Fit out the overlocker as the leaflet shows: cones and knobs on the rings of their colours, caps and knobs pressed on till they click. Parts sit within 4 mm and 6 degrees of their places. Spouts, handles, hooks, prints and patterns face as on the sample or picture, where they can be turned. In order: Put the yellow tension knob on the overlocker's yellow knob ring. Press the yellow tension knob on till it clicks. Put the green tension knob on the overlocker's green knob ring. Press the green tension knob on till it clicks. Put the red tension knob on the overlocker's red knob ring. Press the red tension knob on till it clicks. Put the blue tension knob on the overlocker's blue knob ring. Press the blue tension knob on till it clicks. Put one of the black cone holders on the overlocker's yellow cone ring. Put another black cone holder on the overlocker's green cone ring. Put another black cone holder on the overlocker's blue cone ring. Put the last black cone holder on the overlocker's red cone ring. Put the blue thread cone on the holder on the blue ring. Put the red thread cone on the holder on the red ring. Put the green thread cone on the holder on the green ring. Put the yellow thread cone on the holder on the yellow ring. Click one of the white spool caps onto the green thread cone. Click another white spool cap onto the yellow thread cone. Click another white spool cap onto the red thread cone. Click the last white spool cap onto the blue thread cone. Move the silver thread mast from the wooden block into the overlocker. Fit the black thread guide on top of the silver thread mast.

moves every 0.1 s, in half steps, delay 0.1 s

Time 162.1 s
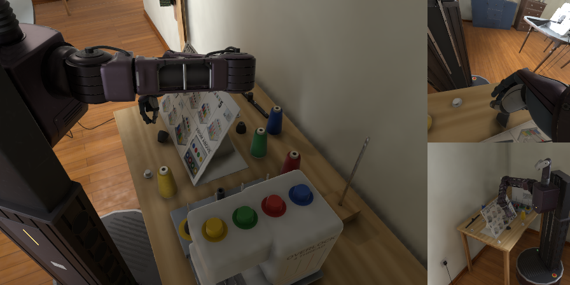C546 R444658431503589455405517527003t513530605i520546606m505545605r492534556l482532550e509596401

R500500500500500500500t500506500m500497500
Rt500503499i499497499m500498499
Rt501508497i499495498m500496498r500500498l500501499
Rt500506498i499496499l501501498
Ri499498499m500498499
R502498505505500498500t500499500i500503501m500504501l501500499
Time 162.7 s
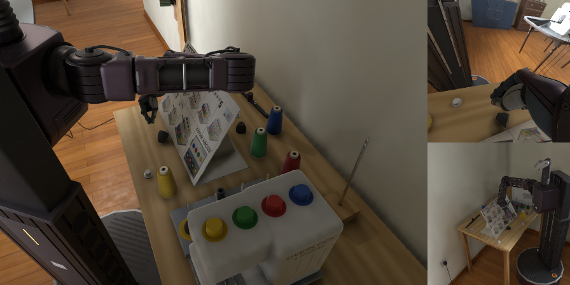C546 R445658431503589455405517527000t513535604i520542605m505542605r492534554l482533549e509596401

R506498511514500497500t500486501i502515502m501517502r500500501l500500501
R515512521521502496500t500475500i502522500m501524500
R522528531527504496500t500475500i501524499m500524499
R521532532532502496500i499517498r500500501l500500501
R516528526536498497500
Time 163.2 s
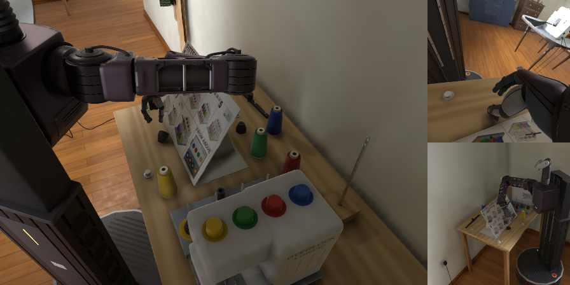C546 R448661436505594467406515530036t513515605i522562606m506564606r492534555l482533549e509596398

R507522516538496498500
R503520510538496498500
R500518506538496496500
R500516506538496496500
R499512504538496496500
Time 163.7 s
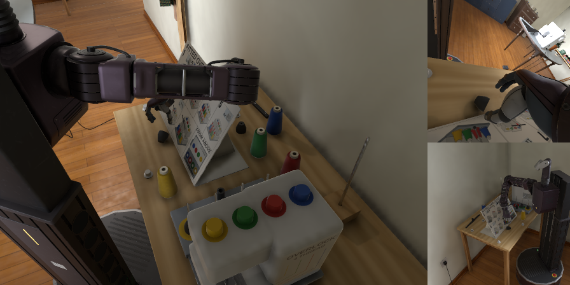C546 R450667441507600499405507532051t513507605i520571605m506571605r492534556l482533550e510598390

R497512503537496493500
R496512500536498491500
R494512498536498491500
R495510496537498489500
R493510495538498487500
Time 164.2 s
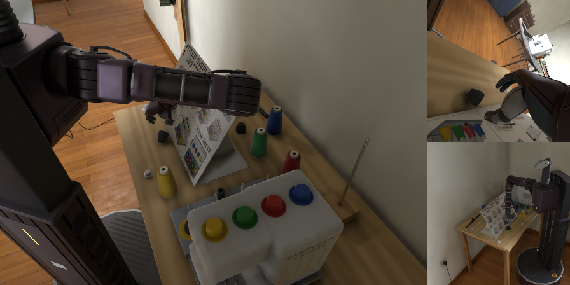C546 R450670443513594531405503531051t513507605i520571605m506571605r492534556l482533550e510600382

R493510495536498486500
R493512495534498486500
R493512495532500485500
R493512495528500485500
R494518498522500489500
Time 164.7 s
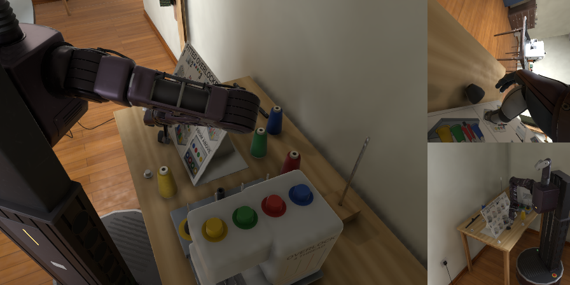C546 R449673442522579558405504531051t513507605i520571605m506571605r492534556l482533550e508605375

R496522499514500493500
R497518501
R497510501
hold
hold
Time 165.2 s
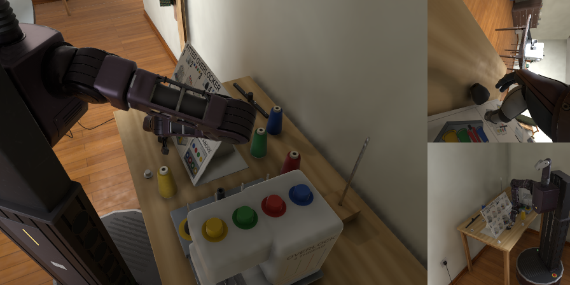C546 R449677442526571566405506532051t513507605i520571605m506571605r492534556l482533550e506610373

hold
hold
hold
R499500502
hold
R499500504
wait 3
R497512501501502498500
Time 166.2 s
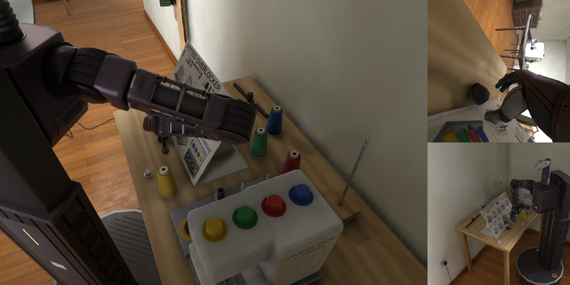C546 R449677442526571566405506531051t513507605i520571605m506571605r492534556l482533550e506611374

R496524500
R496530500
R497532501
R497530501
R498528499e495512507
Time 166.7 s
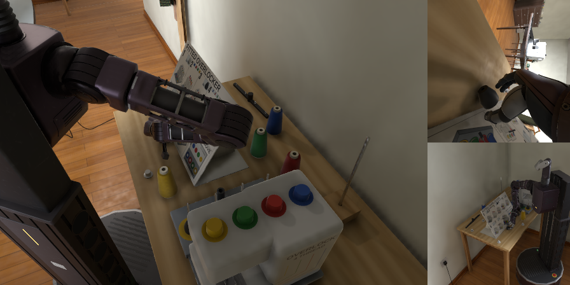C546 R448684442527570566406507532051t513507605i520571605m506571605r492534556l482533550e505616374

R498518499
R499508502
hold
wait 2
Rt500505500i500494500m500495500
hold
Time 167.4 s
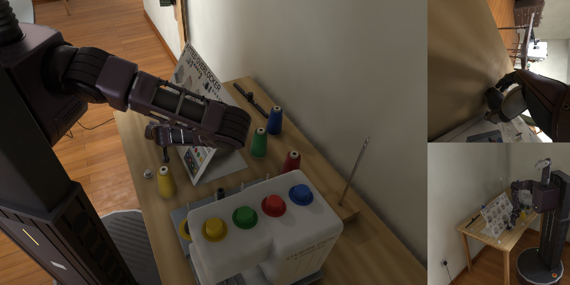C546 R448687442527570566406507532051t513507605i520571605m506571605r492534556l482533550e504617375

Rt500505500m500495500
Rt500504500i500495500m500495500
Rt500504500i500495500m500495500
Rt500504500m500495500
Rt500504500i500496500m500495500
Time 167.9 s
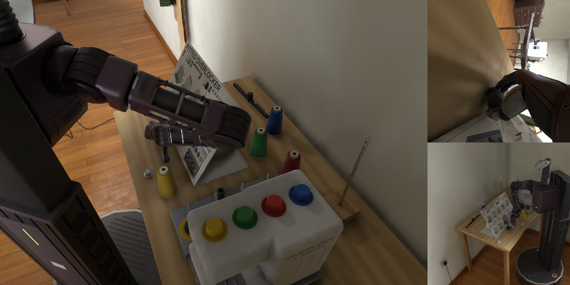C546 R448687442527570566406507532035t513514605i520562605m506562605r492534556l482533550e504617375

Rt500500499i500496500m500495500
Rt500501500i499500500m500499500
Rt500510499i499498500m500497499r500500499
Rt501518497i499495499m499495498r500500497l500500498
Rt501522495i499491498m499491497
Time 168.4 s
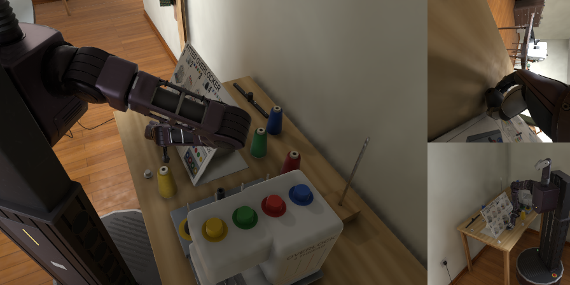C546 R448687442527570566406507532032t513516605i520560605m506560606r492534555l482533550e504617375

Rt501519495
Rt501520495i499488497m500488496r500500498l501500498
Rr500500498
Rr500500498l501500498
hold
R498498499i499490497r500500498l500500498
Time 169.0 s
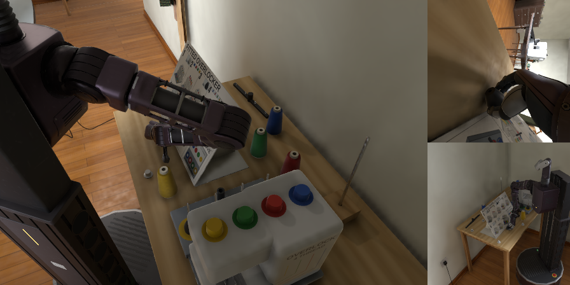C546 R448687442527570566406507532030t513517605i520559605m505560605r492534551l483533546e504617375

R498484499
R496470500500504500500
R490468498499512497500r499501498l500501499
R484478496498522495500
R480486492495530496500
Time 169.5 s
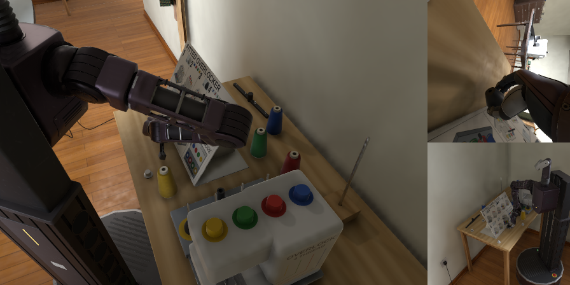C546 R447682441532570564408508538030t513517605i520559605m505560605r492534548l482534544e505615375

R478492491493534497500
R477496493490536498500r500501499l500501499
R478498495487536501500
R484500498483534506500
R487500499481532510500
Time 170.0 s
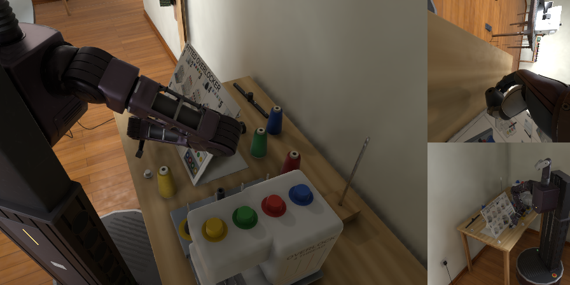C546 R443680439549576542425513564030t513517605i520559605m505560605r492535547l482535543e498628380

R490500503480528513500
R492500503477526519500
R495498507478522521500
R497498507480522524500
R496500509479520526500
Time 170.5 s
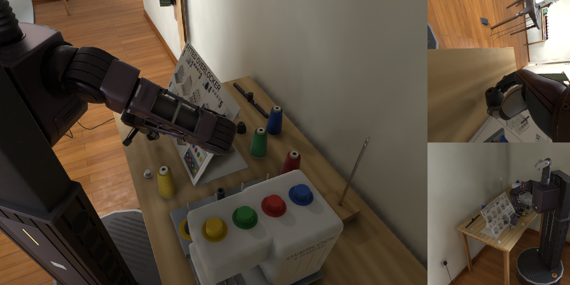C546 R441681439542589516438515577030t513517605i520559605m505560605r492535547l482535543e497630385

R498500510478518528500
R499498508480516529500e517476511
R499498508482516529500e517474507
R499498508484516530500e513476501
R496496509484516530500e513476499
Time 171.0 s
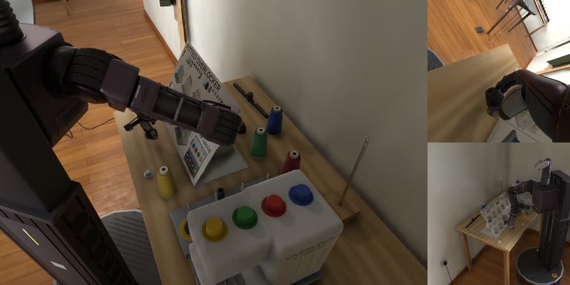C546 R440681440519598495446515583030t513517605i520559605m505560605r492535547l482535543e501625387

R494496509485516533500
R493496508485516533500
R493496506487516533500
R491494505488516534500
R488494504488516534500
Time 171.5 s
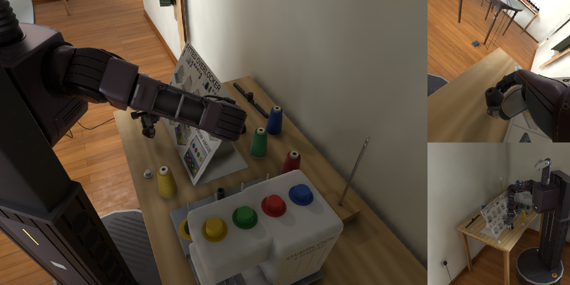C546 R438680441491598483453512588030t513517605i520559605m505560605r492535547l482535543e503621386

R486494503489514532500
R483492504491514533500
R481492503493516534500
R480492501493516534500
R477492499493516534500
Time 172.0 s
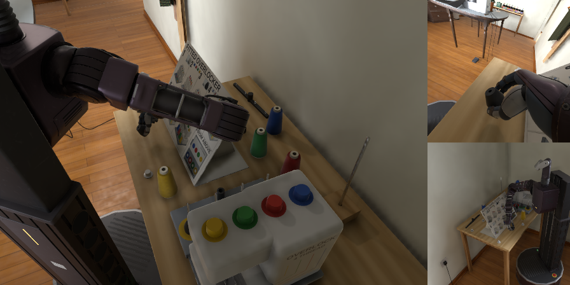C546 R433678442457588478464506593030t513517605i520559605m505560605r492535547l482535543e504619383

R474494500494516536500
R472498500497516535500
R475504498498516532500
R475510497498514527500
R483520500499510519500
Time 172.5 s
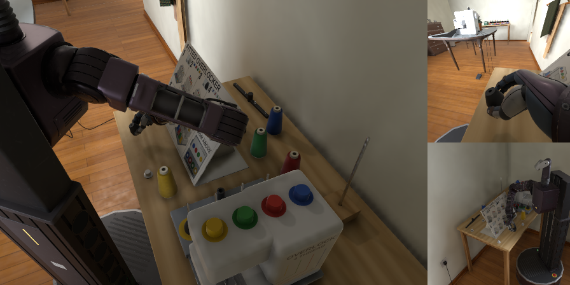C546 R426677442433572482475501597030t513517605i520559605m505560605r492535547l482535543e503620381

R489528500498506510500
R494522500
hold
Rt503520495i498490498r500501500
hold
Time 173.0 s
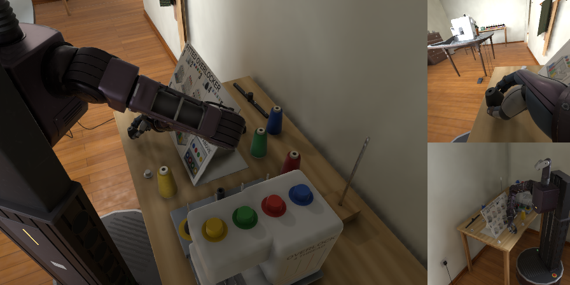C546 R424681441428567484479500598030t513517605i520559605m505560605r492535547l482535543e501623382

R497500501
hold
hold
Rt500520495
hold
R498506499
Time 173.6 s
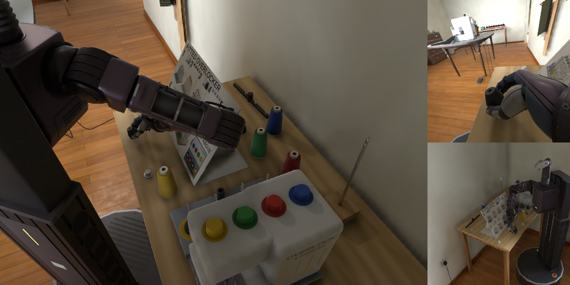C546 R424681442428567484478500598030t514517605i519560605m505560605r492536547l482535543e501624382

R498516499
R498522499
R497524501
R497520501
hold
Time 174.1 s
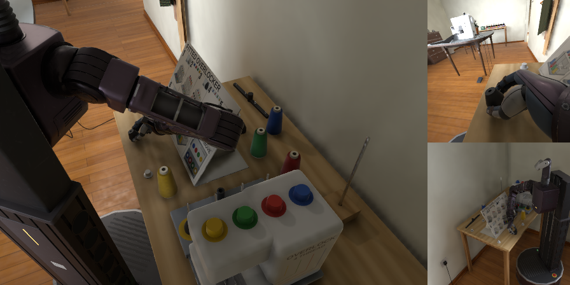C546 R424685441428567484478500598030t514517605i519559605m505560605r492536547l482535543e500625382

hold
hold
Rt499520495
hold
hold
